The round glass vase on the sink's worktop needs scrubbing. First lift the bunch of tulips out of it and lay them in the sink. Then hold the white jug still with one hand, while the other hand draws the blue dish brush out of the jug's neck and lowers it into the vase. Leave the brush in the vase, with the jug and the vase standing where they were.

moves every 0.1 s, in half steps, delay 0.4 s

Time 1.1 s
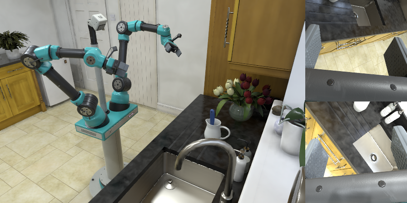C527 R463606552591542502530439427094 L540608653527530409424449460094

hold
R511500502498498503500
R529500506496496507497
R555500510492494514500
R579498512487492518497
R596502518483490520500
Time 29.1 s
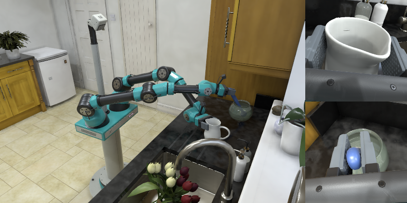C527 R636659590598518493494493400015 L587682522552486416415500448079

hold
hold
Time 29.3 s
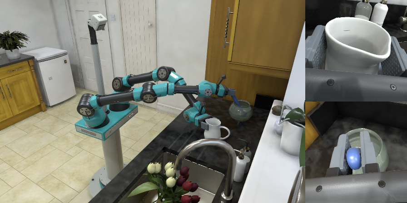C527 R636659590598518493494493400015 L587682522552486416415500448079

hold
hold
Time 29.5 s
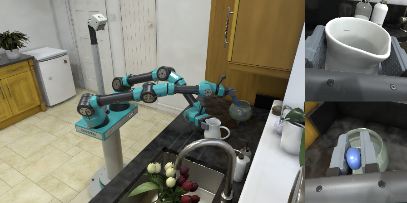C527 R636659590598518493494493400021 L587682522552486416415500448079

hold
R500498500500500500510 L499500502
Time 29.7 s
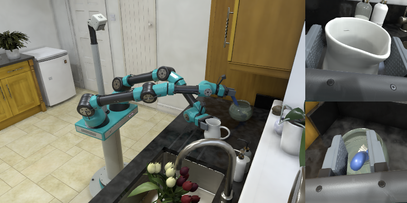C527 R636659590598518493494493400039 L587682522552486416415500448094

R489492503 L496500507
R475484506 L491500515
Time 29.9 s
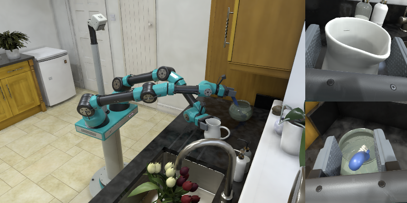C527 R636659590598518493494493400050 L587682522552486416415500448094

R465476507 L485498526
R464478506502500501500 L479498534
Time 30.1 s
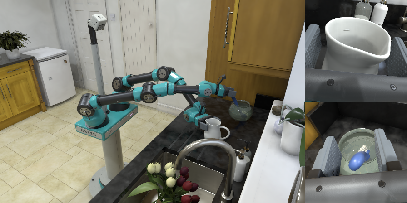C527 R636659590598518493494493400058 L587682523552486416415500448094

R462476505 L474496543
R459476506502500501505 L469498551
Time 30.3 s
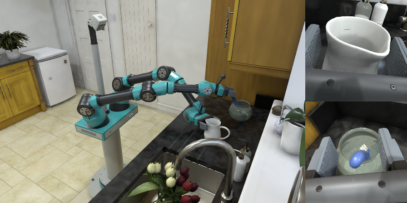C527 R633658590598517493494493400060 L586682524552486416415500448094

R457474509 L467496555
R454474507499502502514 L466496557
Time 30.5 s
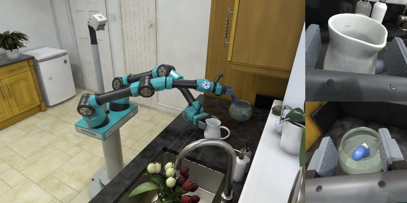C527 R629655591598517493494494400060 L583682529552486416415500448094

R449472511 L467496555
R443468513500502500515 L469496551
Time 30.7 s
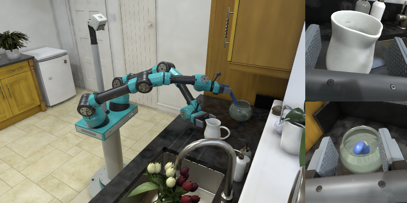C527 R625652592598517494494494400062 L580681533552486416415500448094

R434464516500500500500 L473498545
R429464518500500500510 L478498536
